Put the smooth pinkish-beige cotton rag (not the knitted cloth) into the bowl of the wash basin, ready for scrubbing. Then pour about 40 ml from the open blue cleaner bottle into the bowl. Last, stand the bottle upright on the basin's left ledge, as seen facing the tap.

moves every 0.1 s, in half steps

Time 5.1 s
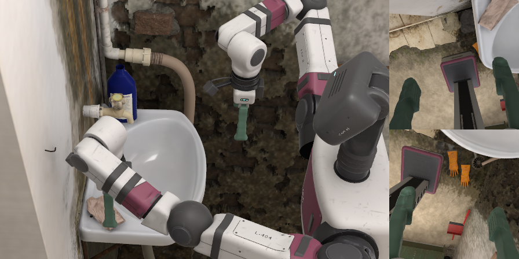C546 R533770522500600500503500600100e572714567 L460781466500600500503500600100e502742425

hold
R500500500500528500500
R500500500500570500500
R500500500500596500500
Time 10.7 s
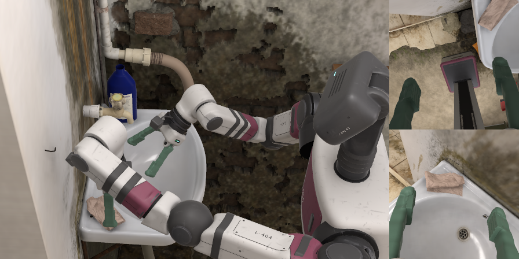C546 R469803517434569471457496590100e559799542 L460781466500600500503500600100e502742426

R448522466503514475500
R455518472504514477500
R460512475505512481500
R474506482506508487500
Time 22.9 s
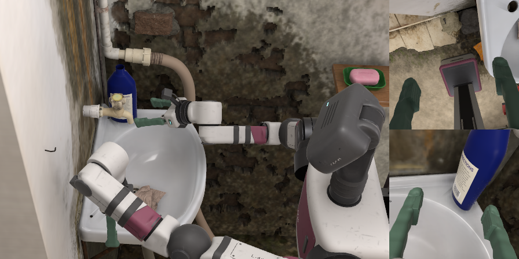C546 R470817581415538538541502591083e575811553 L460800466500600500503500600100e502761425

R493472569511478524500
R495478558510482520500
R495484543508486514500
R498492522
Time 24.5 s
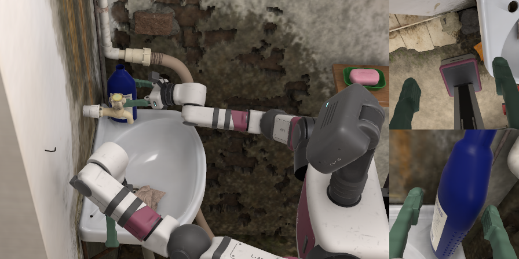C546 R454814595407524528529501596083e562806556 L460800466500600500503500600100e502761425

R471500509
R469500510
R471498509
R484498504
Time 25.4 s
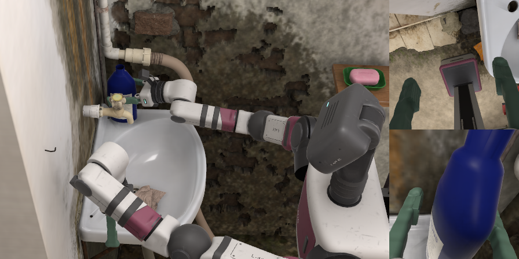C546 R447814597407524528529500596083e554805554 L460800466500600500503500600100e502761425

hold
hold
hold
hold
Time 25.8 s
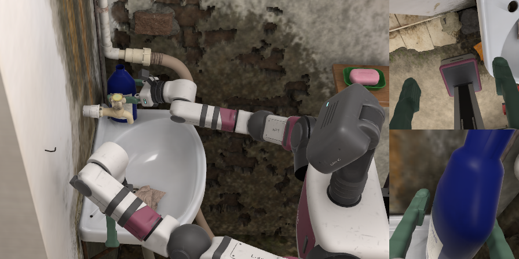C546 R447813597407524528529500596062e554805554 L460800466500600500503500600100e502761425

hold
hold
hold
hold
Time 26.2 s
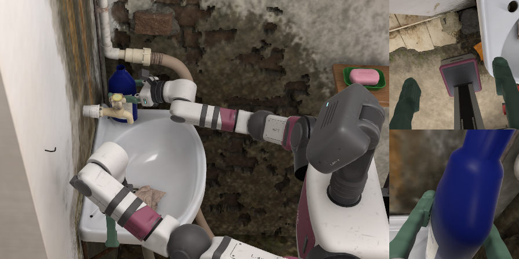C546 R447813597407524528529500596049e554805554 L460800466500600500503500600100e502761425

hold
R500500500500500500495
hold
hold
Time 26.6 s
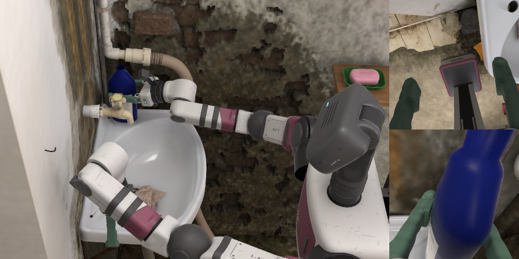C546 R447813597407524528529500596049e553805554 L460800466500600500503500600100e502761425

hold
hold
hold
hold
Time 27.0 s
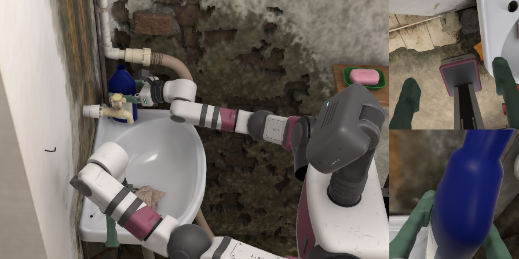C546 R447813597407524528529500596048e553805554 L460800466500600500503500600100e502761425

hold
R505480496
R512462491501502497500
R527464481507504495500
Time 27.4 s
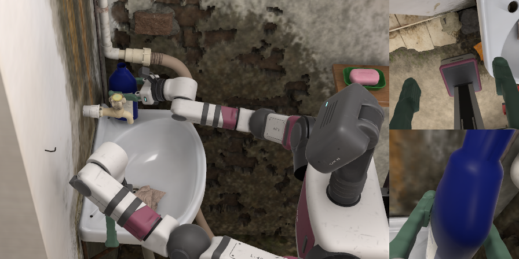C546 R448810596407525529529500596048e555804555 L460800466500600500503500600100e502761425

R546476469510508494500
R561488459513512490500
R569494452518514486500
R565500458522512485500
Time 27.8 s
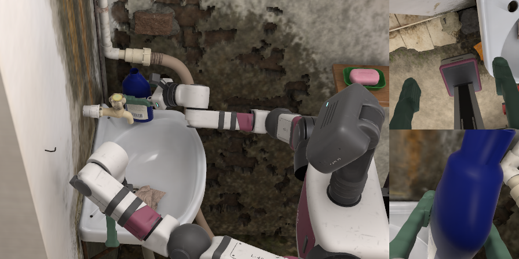C546 R461807588413529539537487592048e567806557 L460800466500600500503500600100e502761425

R552502467526506484500
R537506475527500481500
R528508483526496479500
R525508486528494478500
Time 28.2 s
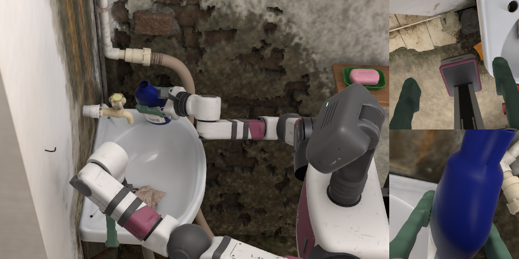C546 R470809582418532547536465587048e574808555 L460800466500600500503500600100e502761425

R525508486529492480500
R524508484529492480500
R525508486528494478500
R523506487528494478500
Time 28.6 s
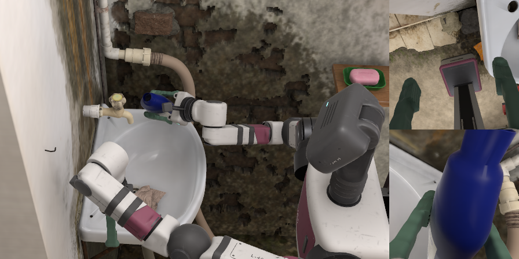C546 R475811579421535550524442578048e577811553 L460800466500600500503500600100e502761425

R520508490526494479500
R515510494525492482500
R510512498526492484500
R506512504524490484500
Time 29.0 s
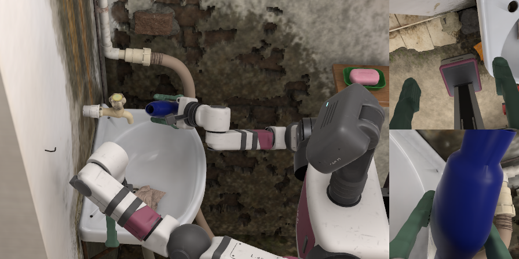C546 R479813578423536553510425565048e579813550 L460800466500600500503500600100e502761425

R501514508521490483500
R500514511521490483500
R499514509524490484500
R501514508524490484500
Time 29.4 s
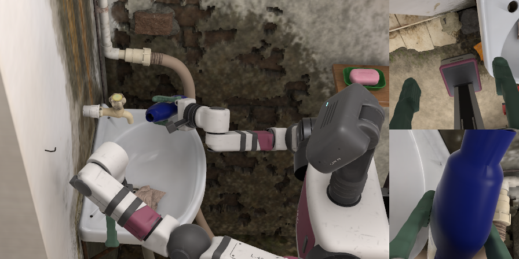C546 R479817580423536553495414552048e579814550 L460800466500600500503500600100e502761425

R501514508524490484500
R500514511522490485500
R500514511522490485500
R500512506518492486500
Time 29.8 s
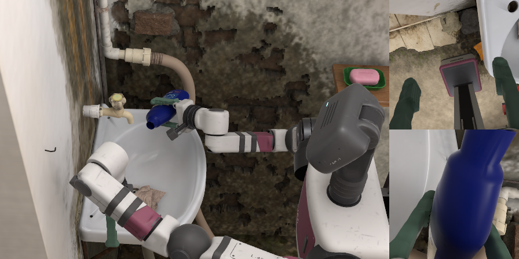C546 R478820583423536553481408535048e580814550 L460800466500600500503500600100e502761425

R501510504515494490500
R501504502509496495500
hold
R502496499502500499500
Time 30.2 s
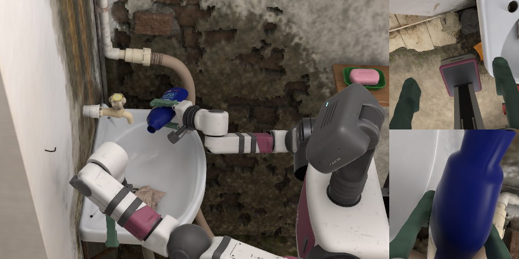C546 R478822584423536553476407529048e580814549 L460800466500600500503500600100e502761425

hold
R499498498502500499492
R493498498507496495500
R489498500512494493500
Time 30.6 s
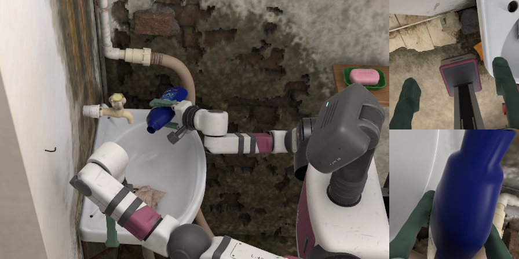C546 R478822584423536553474407526048e579815549 L460800466500600500503500600100e502761425

R492498501509496495500
R497496499504500499504
R501496497502500499500
hold
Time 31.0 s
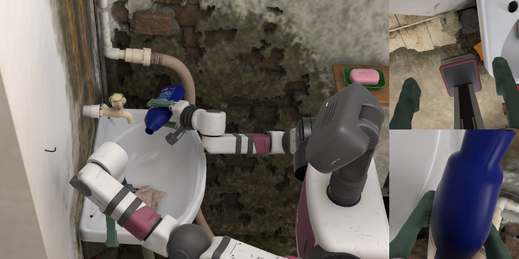C546 R477822584423536553471407522047e578815549 L460800466500600500503500600100e502761425

R502498499
hold
hold
hold
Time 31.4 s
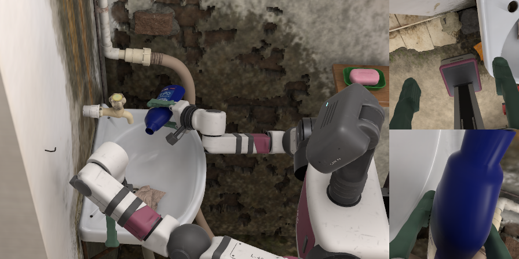C546 R477822584423536553471407522047e578815549 L460800466500600500503500600100e502761425

R498498501507498495500
R498498501512494491500
R497498499509496495500
hold
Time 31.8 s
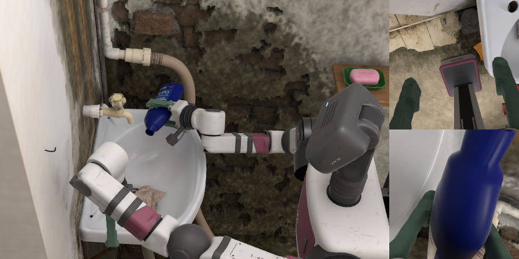C546 R476822584423536553467407516047e577815549 L460800466500600500503500600100e502761425

R502498499502500499500
hold
hold
R499496498507496495500
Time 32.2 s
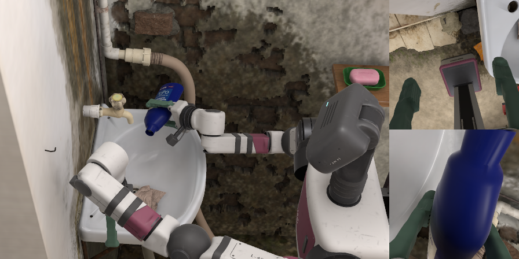C546 R476822584424536553467407515047e577815549 L460800466500600500503500600100e502761425

R496496500512494491500
R497498499510496494500
hold
hold
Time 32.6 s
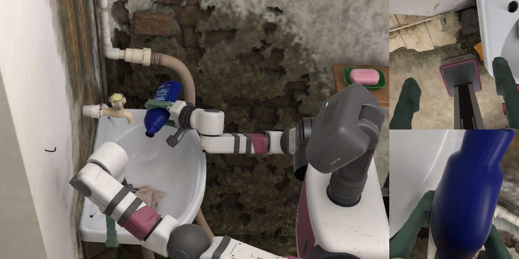C546 R476822584424536553462408508047e577815548 L460800466500600500503500600100e502761425

hold
hold
hold
R501496497
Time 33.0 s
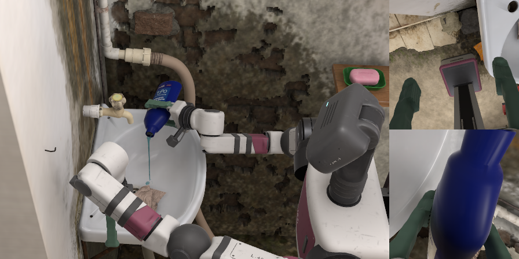C546 R476822584423536553462408508047e577815548 L460800466500600500503500600100e502761425

hold
hold
hold
R500498500504498499500
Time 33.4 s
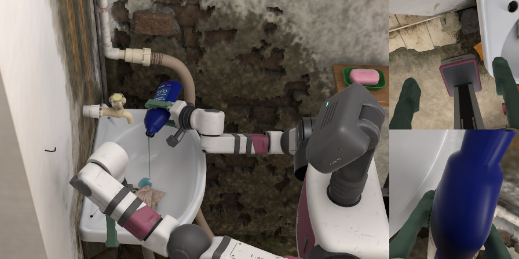C546 R476822584423536553463408508047e577815548 L460800466500600500503500600100e502761425

R498498501507496495500
hold
hold
hold
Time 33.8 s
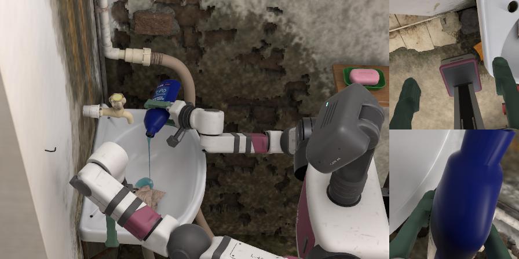C546 R475822584423536553460408505047e577815549 L460800466500600500503500600100e502761425

hold
hold
hold
hold
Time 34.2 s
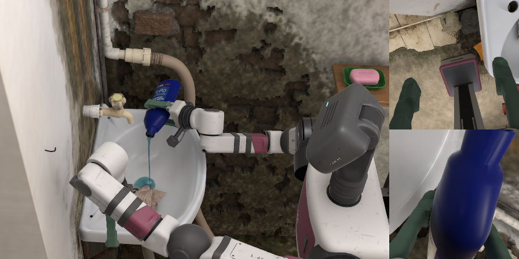C546 R475822584423536553460408505047e577815549 L460800466500600500503500600100e502761425

hold
hold
hold
hold
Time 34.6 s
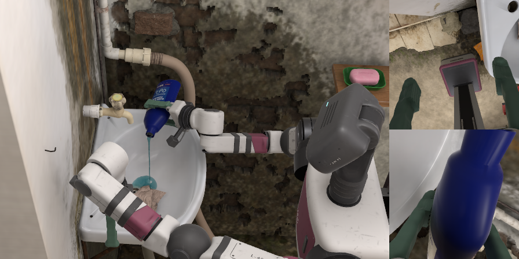C546 R475822584423536553460408505047e577815549 L460800466500600500503500600100e502761425

hold
hold
hold
hold
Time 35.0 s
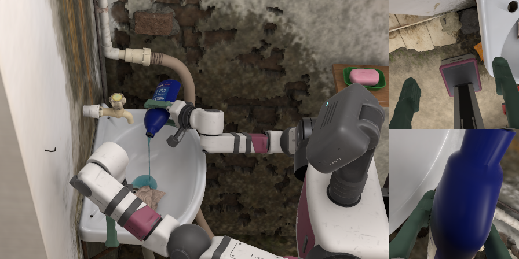C546 R475822584423536553460408505047e577815549 L460800466500600500503500600100e502761425

hold
hold
hold
hold
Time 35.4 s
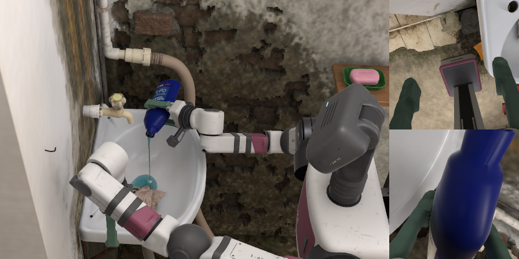C546 R475822584423536553460408505047e577815549 L460800466500600500503500600100e502761425

hold
hold
hold
hold
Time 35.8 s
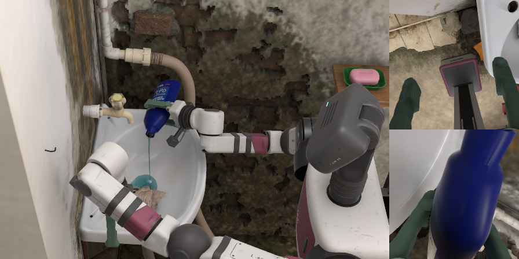C546 R475822584423536553460408505047e577815549 L460800466500600500503500600100e502761425

hold
R501498497498502501500
R506498498490506508500
R507498497480510514500
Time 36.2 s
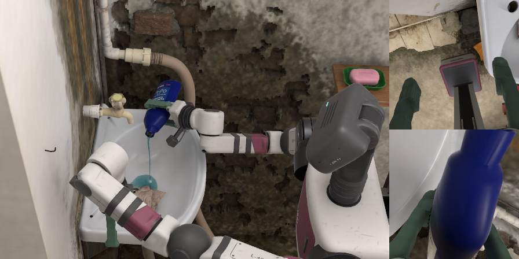C546 R476822584423536553463408509047e577815548 L460800466500600500503500600100e502761425

R509498496475512518500
R509496496475512518500
R506492493478510515500
R503486492483508511500
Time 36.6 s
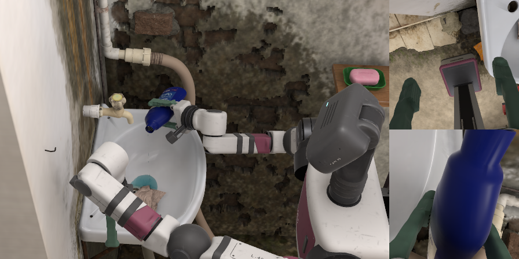C546 R477821583423536553477407530047e578815549 L460800466500600500503500600100e502761425

R502484493487506510500
R502484493485508510500
R503482490480510514500
R504480488477510518500
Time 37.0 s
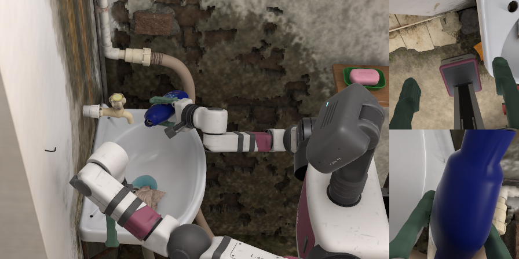C546 R477818582424536553486410541047e578814550 L460800466500600500503500600100e502761425

R506482487475512518500
R505484485475512518500
R504484477475510518500
R505484468473508519500
